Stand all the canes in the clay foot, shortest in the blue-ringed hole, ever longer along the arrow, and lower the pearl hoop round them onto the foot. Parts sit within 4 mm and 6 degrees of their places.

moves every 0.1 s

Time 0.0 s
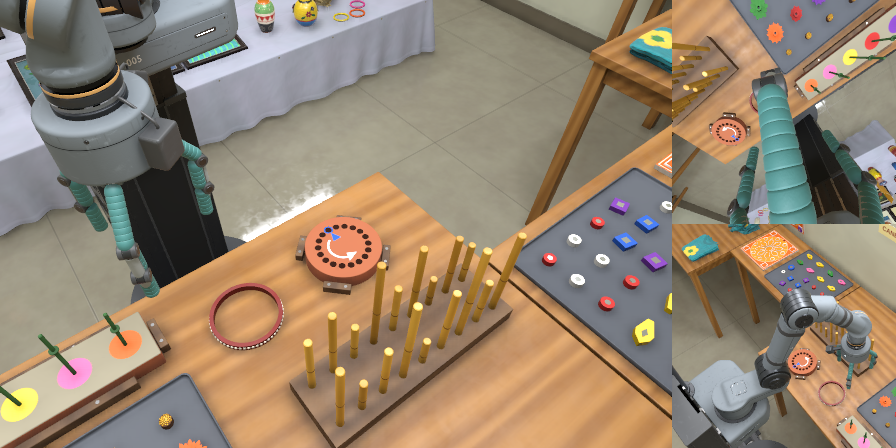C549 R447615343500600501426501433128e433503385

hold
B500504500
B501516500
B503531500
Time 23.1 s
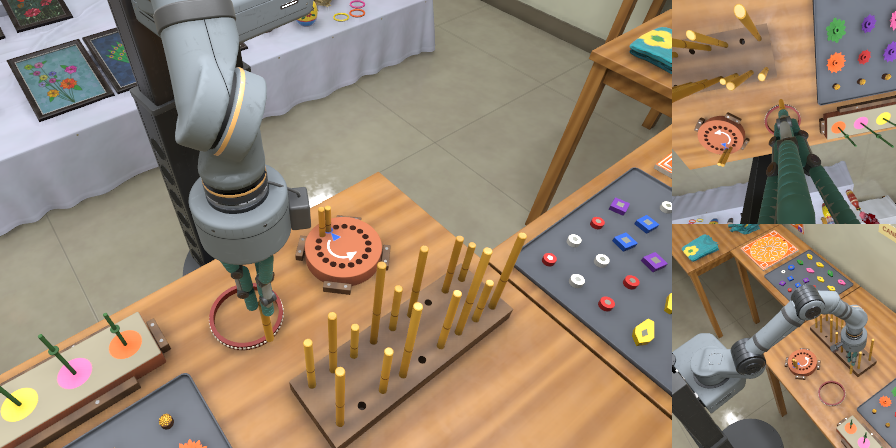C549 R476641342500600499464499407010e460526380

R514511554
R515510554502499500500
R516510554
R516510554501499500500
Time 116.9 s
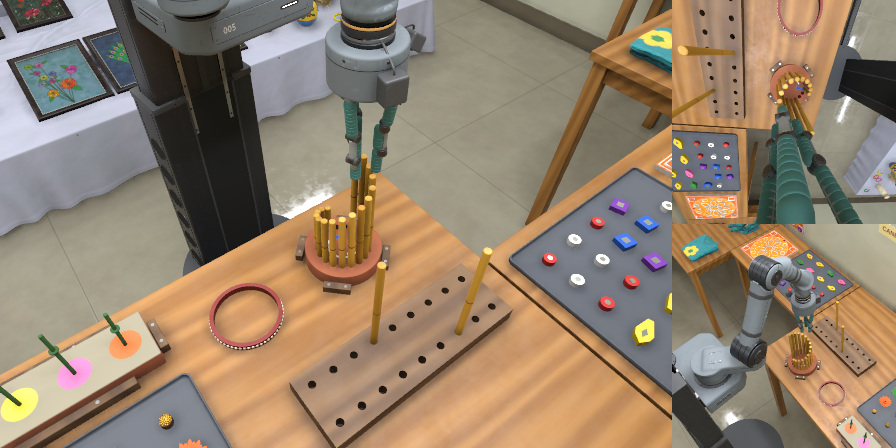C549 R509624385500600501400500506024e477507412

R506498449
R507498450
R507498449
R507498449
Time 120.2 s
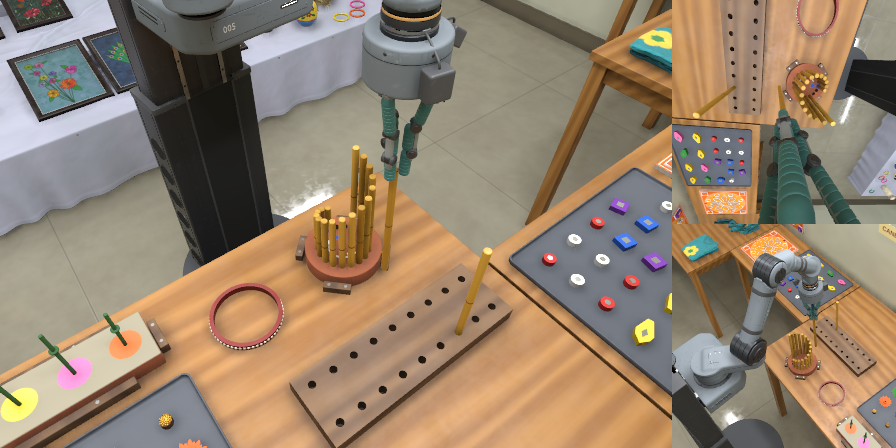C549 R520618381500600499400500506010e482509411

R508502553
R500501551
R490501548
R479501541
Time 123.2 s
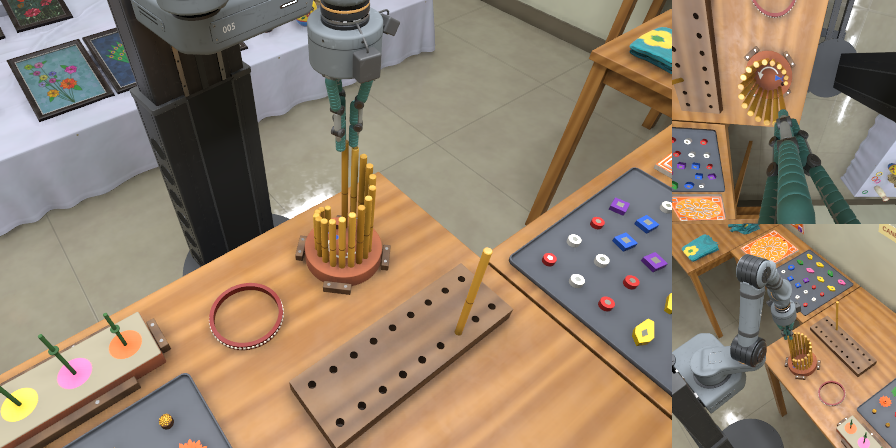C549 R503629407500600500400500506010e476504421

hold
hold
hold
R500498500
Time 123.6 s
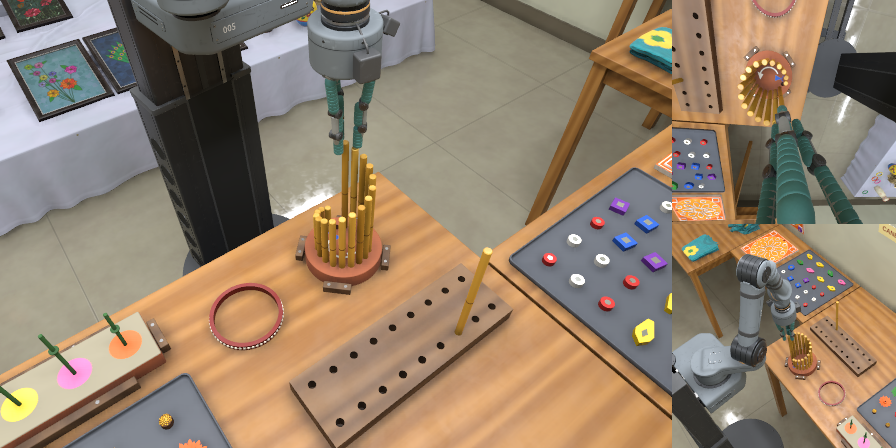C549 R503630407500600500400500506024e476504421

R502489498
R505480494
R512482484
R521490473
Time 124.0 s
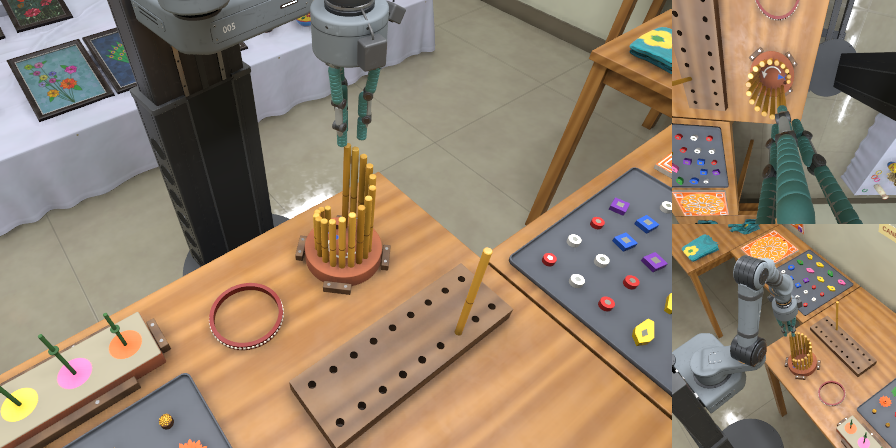C549 R505623404500600500400500506024e473503421

R529496464
R532499460
R533499459
R533499459
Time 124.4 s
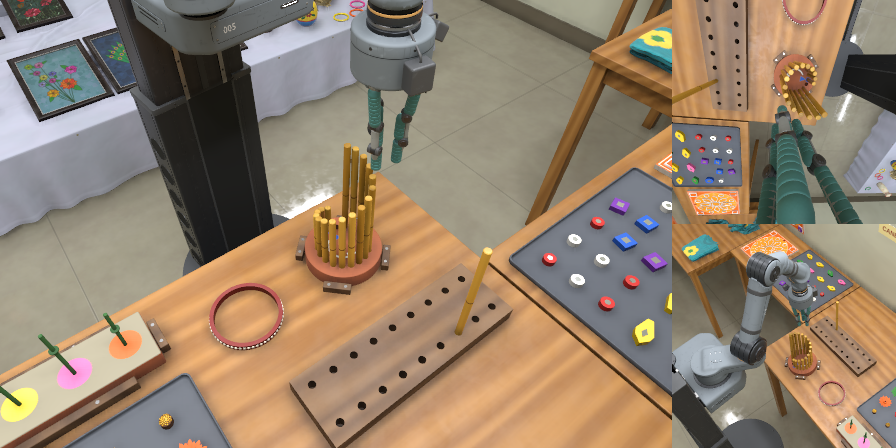C549 R518622388500600501400500506024e482509413

R533499458
R533499459
R533499459
R533498459
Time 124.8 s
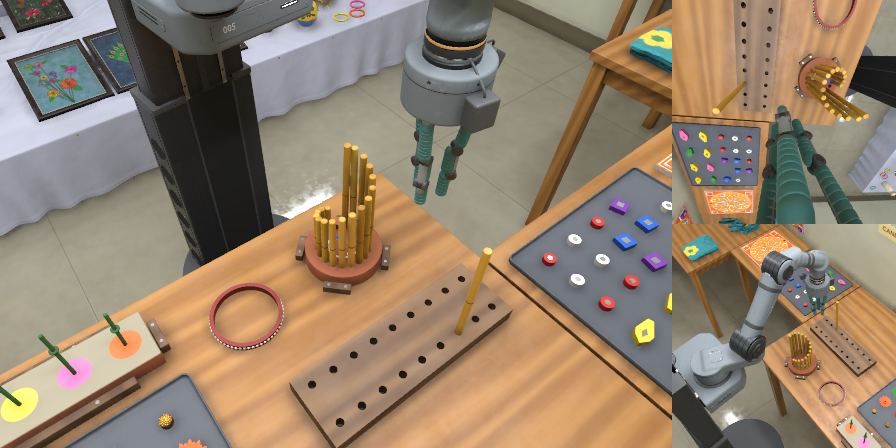C549 R532622370500600501400500506024e493519403

R533498459
R533499460
R528503466
R521508474
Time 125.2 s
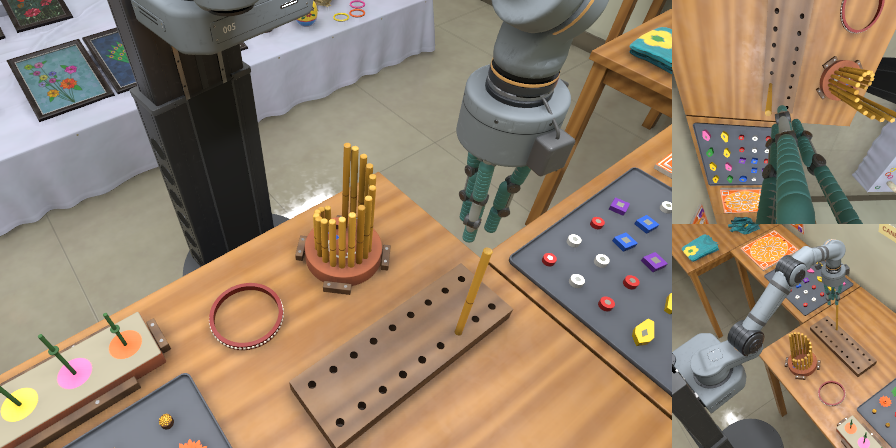C549 R545622354500600501400500505024e505534394

R512515484
R505518493
R502512498499500500500
R501504499
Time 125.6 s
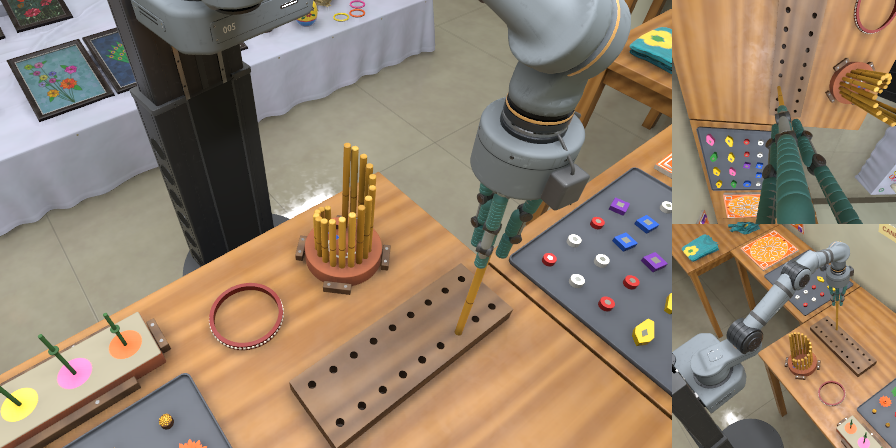C549 R548628350500600501400500505024e508543391

hold
R500500500
R500500500500500500484
hold
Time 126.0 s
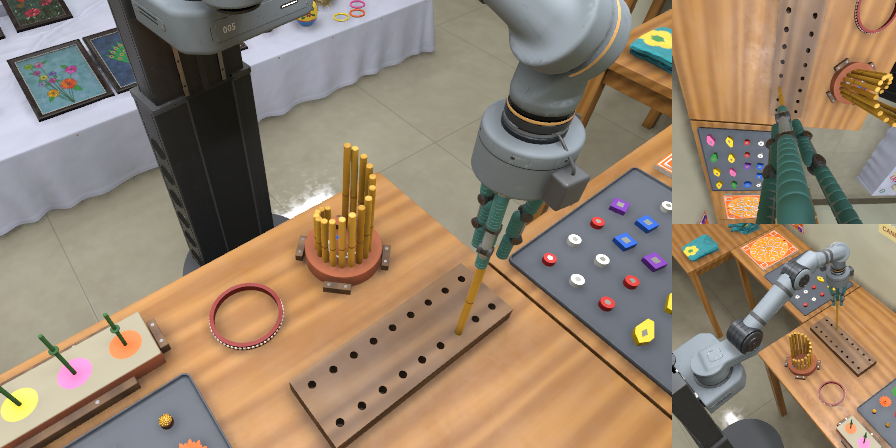C549 R549628350500600500400500506023e509543391

hold
hold
hold
hold
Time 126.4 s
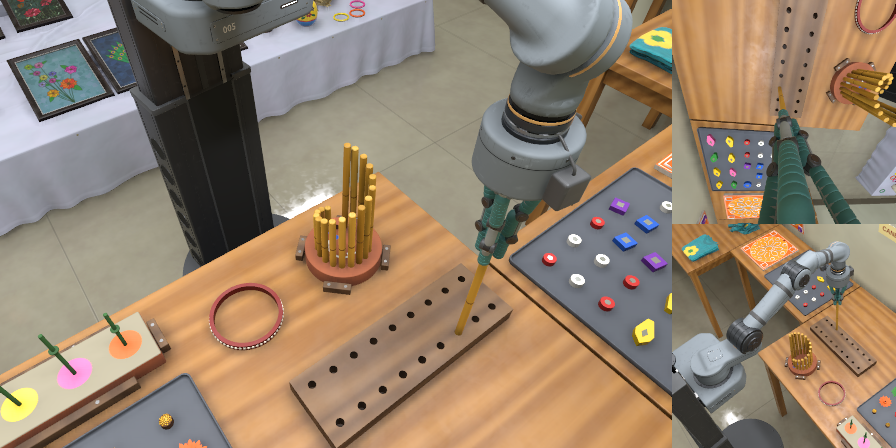C549 R549628350500600500400500505011e509543391

R500498500500500500496
R500486500500500500504
R499474501
R497470505
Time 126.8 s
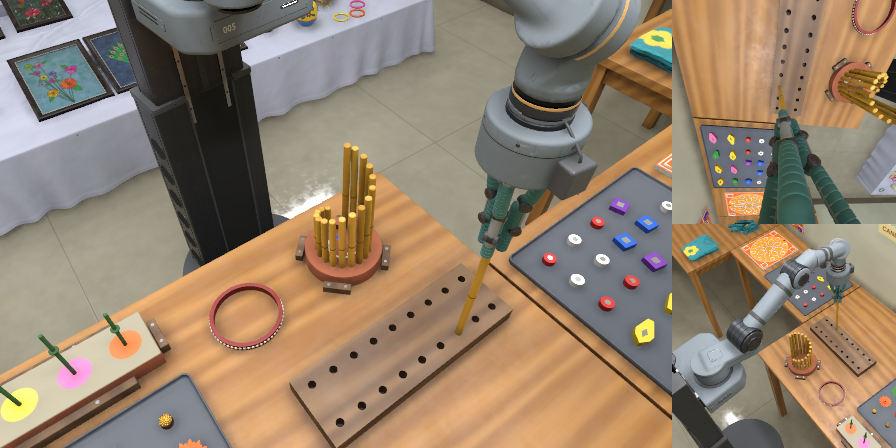C549 R549622350500600500400500505010e508540392

R494474511500499500500
R489485523500498500500e483469514
R483495536500497500500
R478500545500496500500
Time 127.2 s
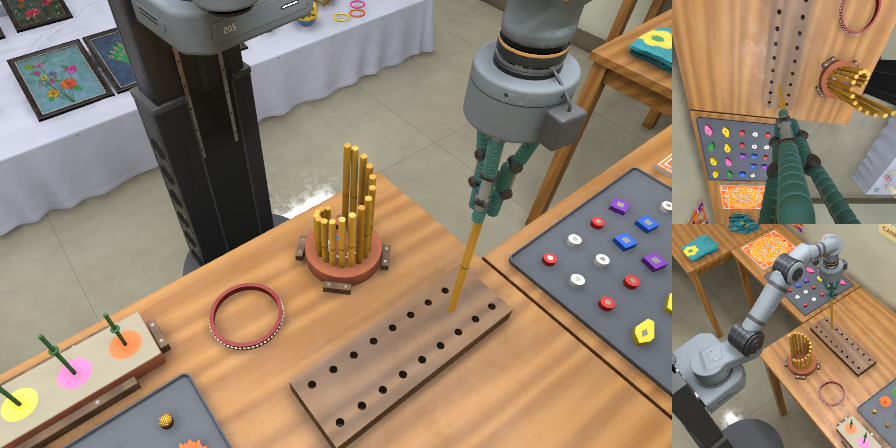C549 R544615359500600499400500503010e502527399

R476500548501496500500
R476502549502496501500
R476503549502496501500
R476503549502496501500
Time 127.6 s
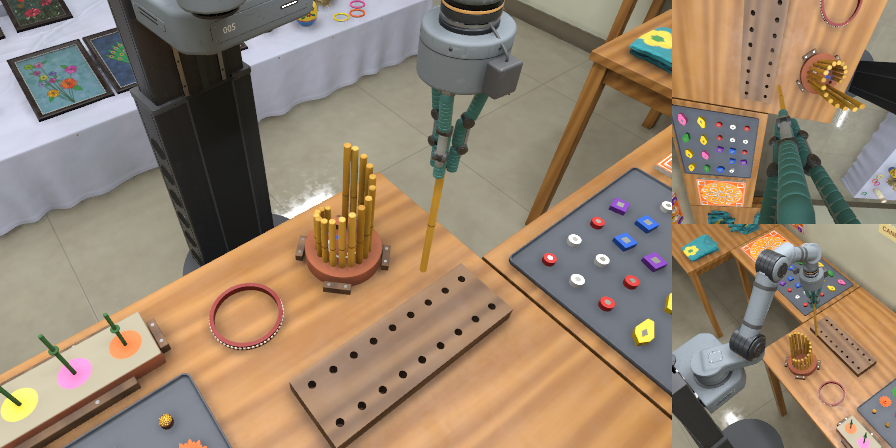C549 R534616380501600499400501497010e491513410

R475502549501496501500
R475501548501496501500
R475502548501495501500
R470502544502495501500
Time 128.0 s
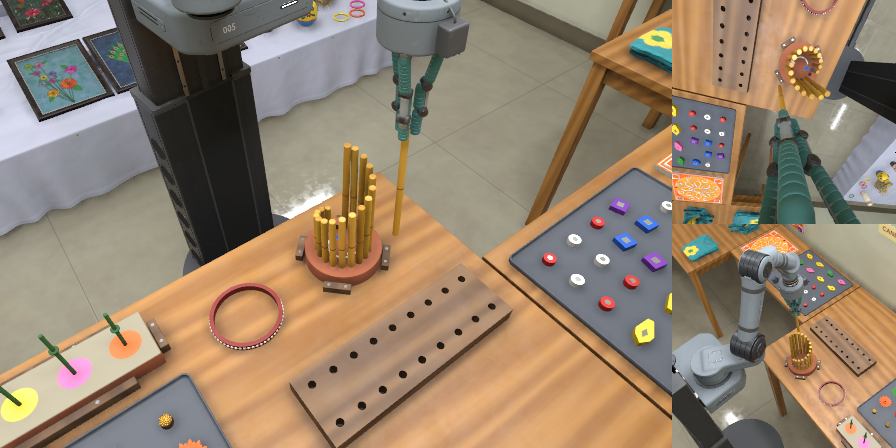C549 R524616400501600499401501490010e482505421

R465502539502496501500
R462501530501497501500
R461501520501496501500
R464502505501496501500
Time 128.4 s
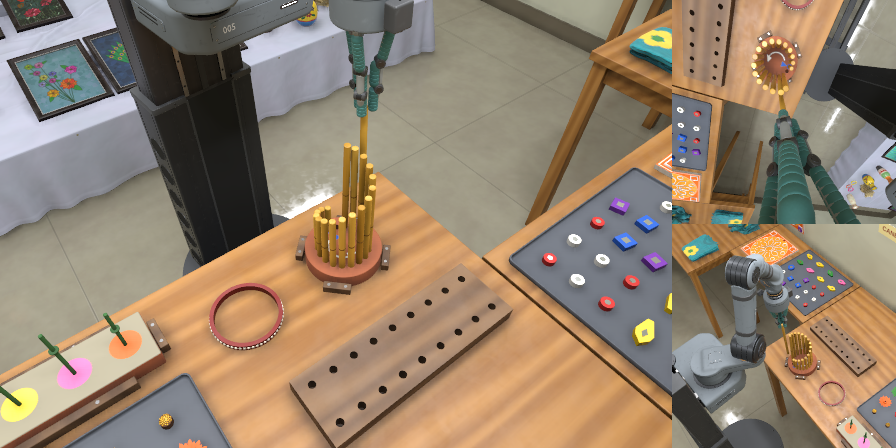C549 R508617414501600499401501484010e469500428

R468503490501497501500
R479506482501498501500
R491510481501498501500
R499508487
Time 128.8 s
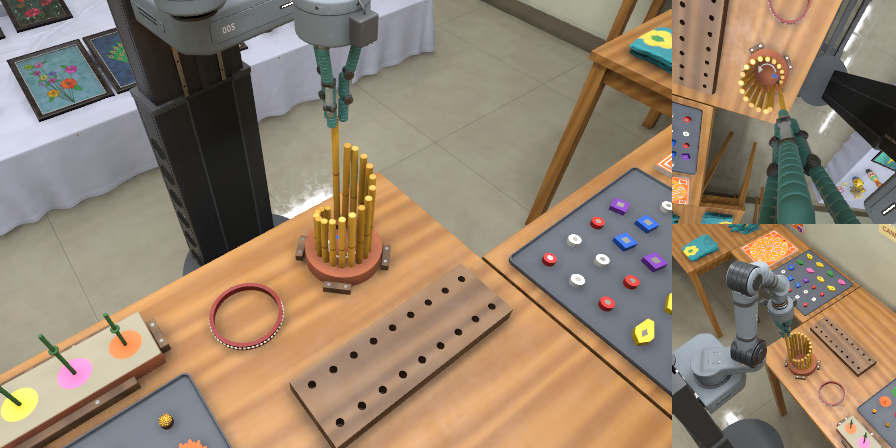C549 R499619408501600501402501480010e465500425

hold
hold
R499499501499500500500
hold
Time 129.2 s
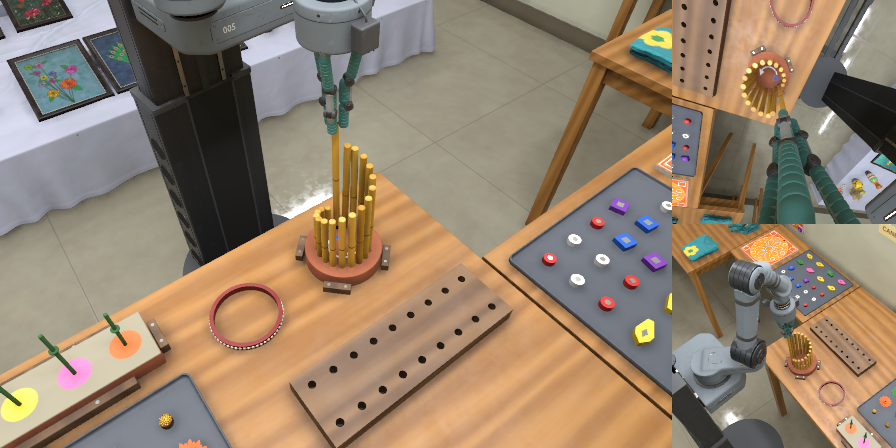C549 R499620407500600500402500480010e466500424

hold
R500503499
R500505499
R500508499
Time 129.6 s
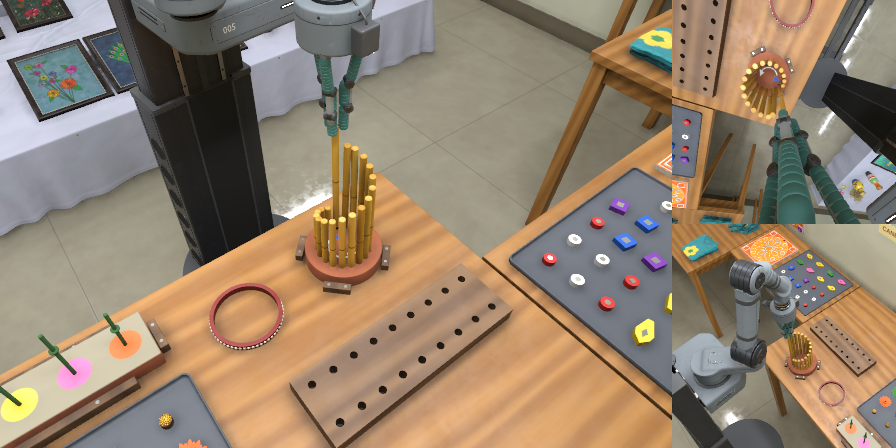C549 R499621407500600500402500480010e466501424

R500510500
R500514500e505507493
R500515501e505509493
R499510502
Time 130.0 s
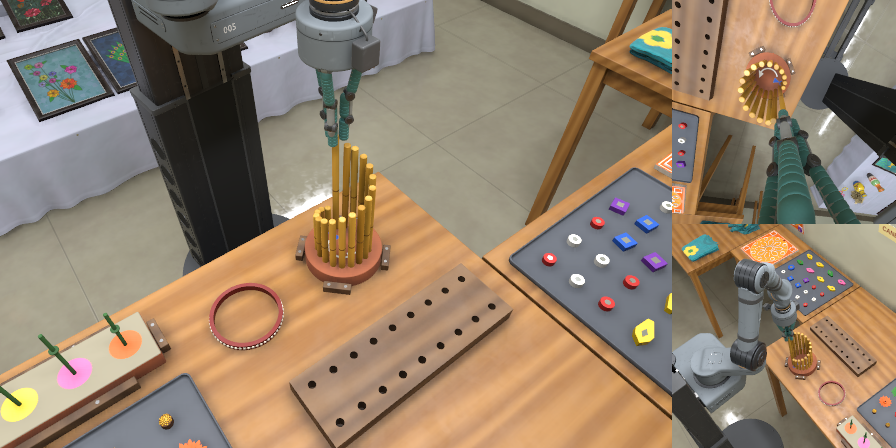C549 R499627407499600500402499480010e470504421

hold
hold
R500501500
R500501500500500500513
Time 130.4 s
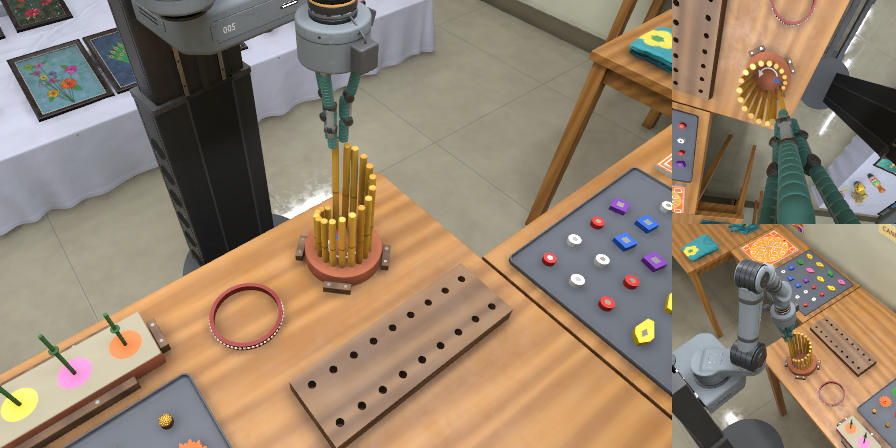C549 R499627407500600500402500480010e470504421

hold
R500501500
hold
hold
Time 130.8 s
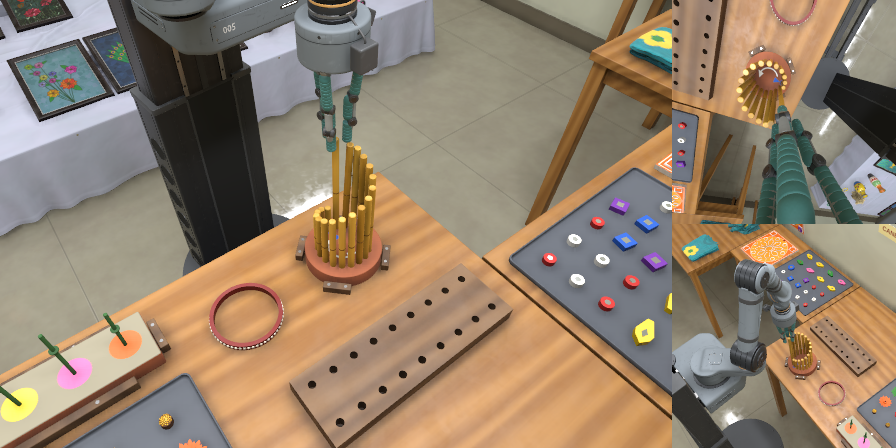C549 R499627407500600500402500480023e470504421

hold
R500499500501500500508
R500486500
R498472498500500500507
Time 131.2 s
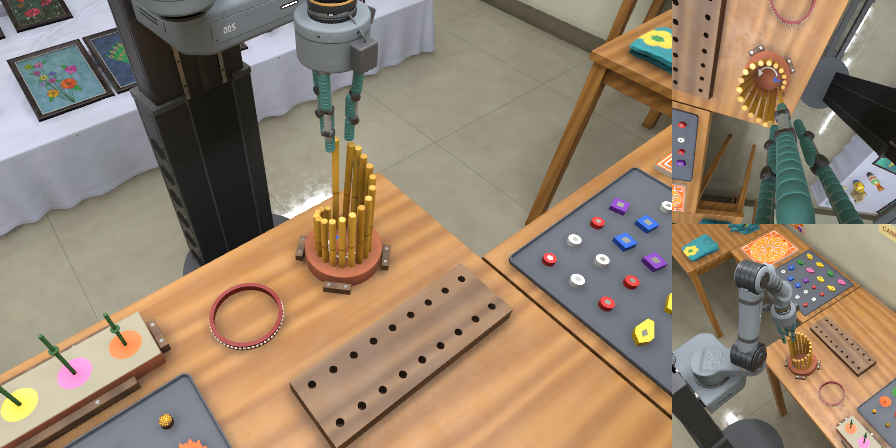C549 R499625407500600500402500480032e468503422

R491471494
R483479489
R477488484500500501500
R475494482
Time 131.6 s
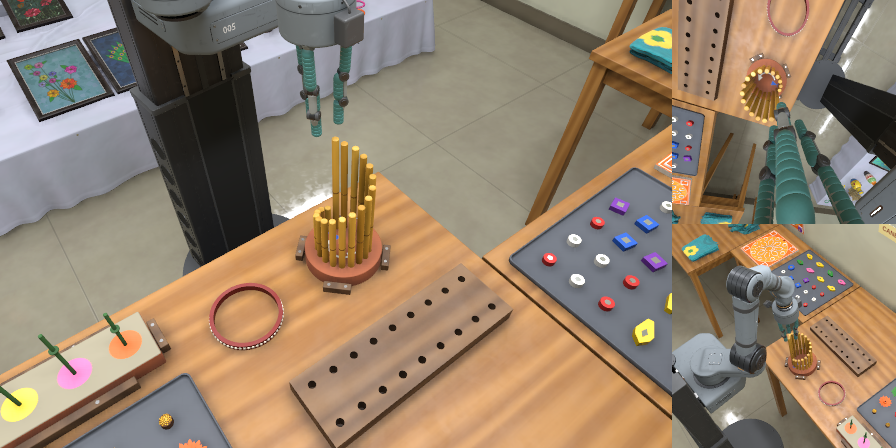C549 R492616403501600500402501480034e457500424

R483498489
hold
hold
hold
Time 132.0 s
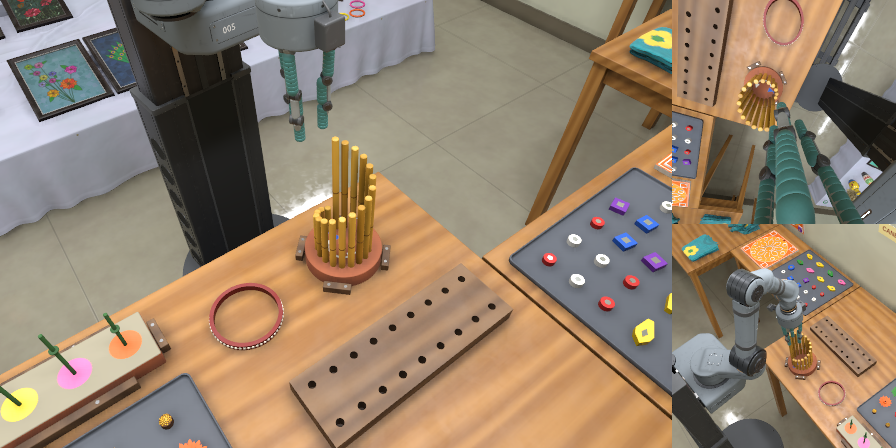C549 R488615400500600500402500480034e454499424

hold
R500500499
R501501498500501500500
R501503495500502500500
